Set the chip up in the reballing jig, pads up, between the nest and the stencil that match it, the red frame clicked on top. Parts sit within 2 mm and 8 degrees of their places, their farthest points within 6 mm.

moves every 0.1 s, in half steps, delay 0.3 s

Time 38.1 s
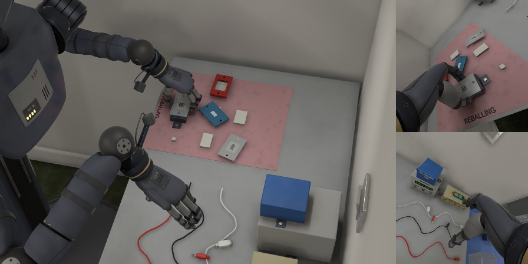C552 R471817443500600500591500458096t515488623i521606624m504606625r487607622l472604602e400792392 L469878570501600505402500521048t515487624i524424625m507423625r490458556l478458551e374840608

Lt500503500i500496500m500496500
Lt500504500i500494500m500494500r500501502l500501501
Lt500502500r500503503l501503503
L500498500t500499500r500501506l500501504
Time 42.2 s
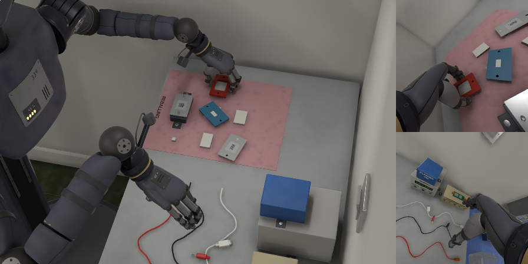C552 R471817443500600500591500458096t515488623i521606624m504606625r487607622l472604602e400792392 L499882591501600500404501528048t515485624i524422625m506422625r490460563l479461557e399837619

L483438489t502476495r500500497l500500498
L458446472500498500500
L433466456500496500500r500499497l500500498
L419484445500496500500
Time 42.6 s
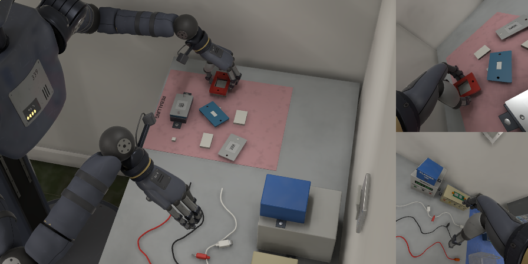C552 R471817443500600500591500458096t515488623i521606624m504606625r487607622l472604602e400792392 L498875591501600500404501528047t515485624i524422625m507422625r490460560l479460555e398835621

L417494443500496500500
L423500446500496500500r499499499l500499498
L431502452
L446508463500498502500
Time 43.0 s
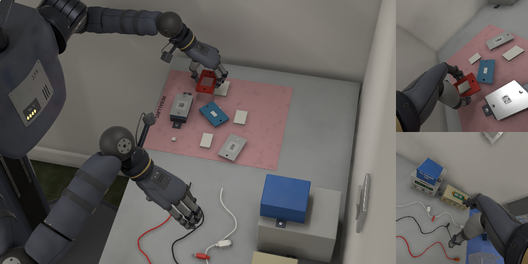C552 R471817443500600500591500458096t515488623i521606624m504606625r487607622l472604602e400792392 L482869580502600500403502525047t515485624i524422625m507422625r491459557l479460553e386836618

L460514474r500498499l500499499
L479518485
L492518494
hold
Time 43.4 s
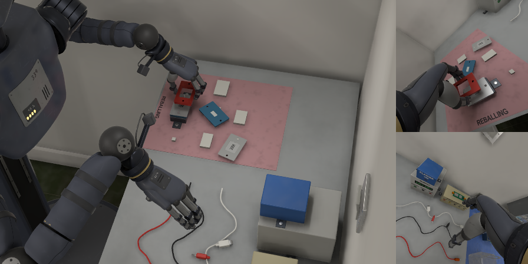C552 R471817443500600500591500458096t515488623i521606624m504606625r487607622l472604602e400792392 L471870572501600500403501523047t515485624i524422625m507422625r490459557l478459551e376838612

L500504500
hold
hold
hold
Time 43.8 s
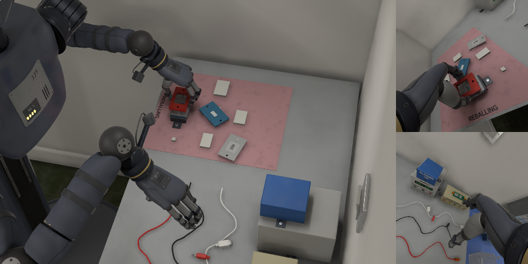C552 R471817443500600500591500458096t515488623i521606624m504606625r487607622l472604602e400792392 L469873571501600500403501523047t515485624i524422625m507422625r490457556l478458550e374838611

L502502498500498500500
L502506496
L500506496
L498506498
L498506498
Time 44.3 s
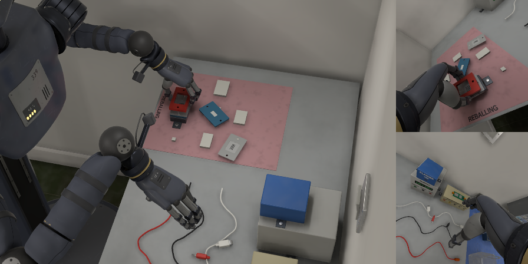C552 R471817443500600500591500458096t515488623i521606624m504606625r487607622l472604602e400792392 L469874570501600500402501522047t515485624i524422625m507422625r490457556l478458550e374839611

L500508500
L500510500t503476495m499512497
L500512500
L500512500
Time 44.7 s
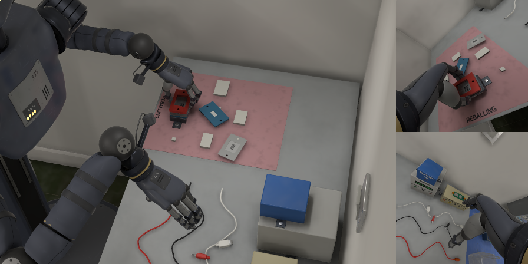C552 R471817443500600500591500458096t515488623i521606624m504606625r487607622l472604602e400792392 L469875570501600500403501522047t515485624i524422625m507422625r490457556l478458550e374839610

L500508500
L500506500500498500500
L500506500
L500506500
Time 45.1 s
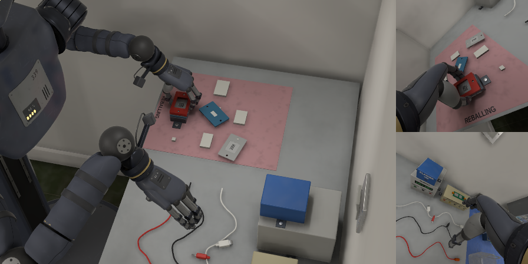C552 R471817443500600500591500458096t515488623i521606624m504606625r487607622l472604602e400792392 L469877570501600500403501522047t516485624i524423625m506422625r490457556l478458550e373839609

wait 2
L500500500
L500496500
L500496500
hold
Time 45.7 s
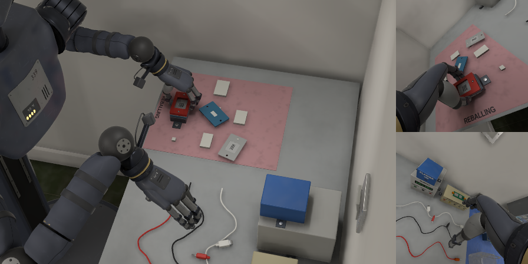C552 R470817443500600500591500458096t515488623i521606624m504606625r487607622l472604602e400792392 L469878570501600500402501522047t515485624i524423625m506422625r490457556l478458550e373839609

hold
Lt501488498i500506499m500506499
L500498500t500501500i500501500m500501500
Lt500501500i500499500m500499500
L500496500t500502500i500497500m500497500
L498490500t500503500i500496500m500496500
L498482500t500506500i500494500m500494500r500501502l500501501
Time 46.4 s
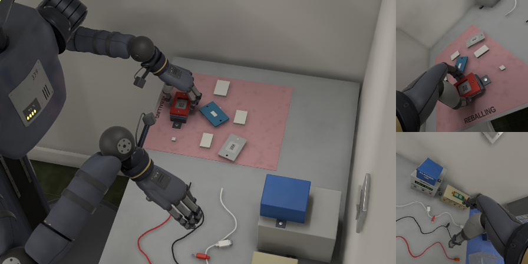C552 R471817443500600500591500458096t515488623i521606624m504606625r487607622l472604602e400792392 L469877570501600500402501521051t515487624i524422625m506421625r490457556l478458550e373839609

L498468500t500504500r500500504l501502505
L498452500r500501503l500501504
L490438501r500502506l501502504
L488450501r500502505l500501504
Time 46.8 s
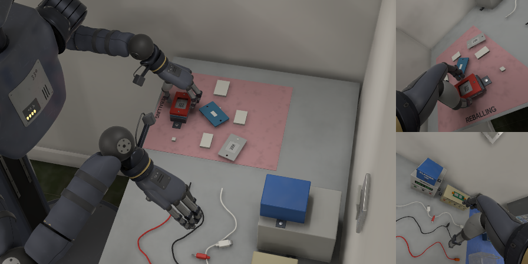C552 R471817443500600500591500458096t515488623i521606624m504606625r487607622l472604602e400792392 L469873570501600500402501521061t515492624i524416625m506415625r490458558l478459552e374839610

L492478500r500501505l501501504
L498496500r500500502
Lr500500502l500500502
Ll500500501
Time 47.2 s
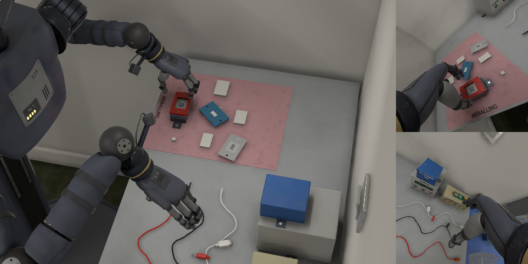C552 R471817443500600500591500458096t515488623i521606624m504606625r487607622l472604602e400792392 L467864570501600500402501521062t515492624i524415625m506415625r490460564l479461558e375837613

hold
R498490500e500490500 L500490500e502492498
R500474500e500474500 L500474500e502476498
R500458500e500460500 L500458500e502462500
R500450500e502454500 L500450500e504458502
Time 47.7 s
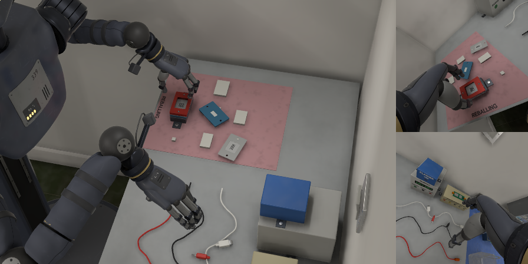C552 R471816443500600500591500458096t515488623i521606624m504606625r487607622l472604602e400791392 L467863570501600500402501521062t515492624i524415625m506415625r490460566l479461559e375837613

R498450500e502454500 L500450500e504458502
R500456500e500458500 L500456500e502458500
R500466500e498464500 L500468500e496458496
Re498478500 L500484500e494472496
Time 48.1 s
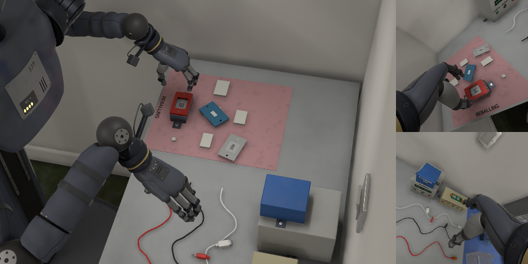C552 R471806443500600500591500458096t515488623i521606624m504606625r487607622l472604602e400782392 L467853570501600500402501521062t515492624i524415625m506415625r490460566l479461559e376829613

Le496488498
hold
L500500500
hold
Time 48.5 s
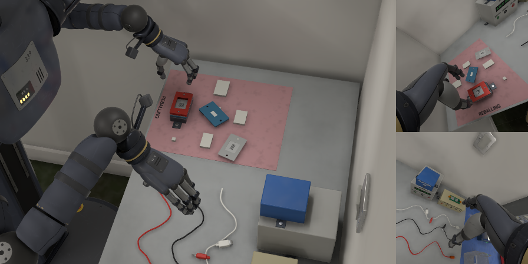C552 R470802443500600500591500458096t515488623i521606624m504606625r487607622l472604602e400777392 L467849570501600500402501521062t515492624i524415625m506415625r490460566l479461559e375822612

R500498500
hold
hold
hold
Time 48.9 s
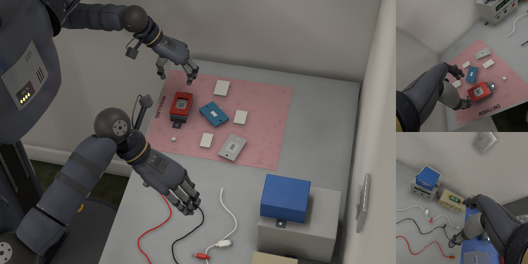C552 R471802443500600500591500458096t515488623i521606624m504606625r487607622l472604602e400777392 L467849570501600500402501521062t515492624i524415625m506415625r490460566l479461559e375823612

hold
hold
hold
hold
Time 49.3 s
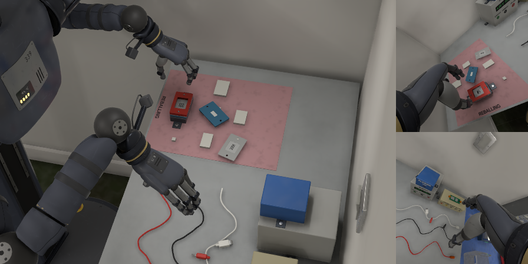C552 R471802443500600500591500458096t515488623i521606624m504606625r487607622l472604602e400777392 L467849570501600500402501521062t515492624i524415625m506415625r490460566l479461559e375823612

hold
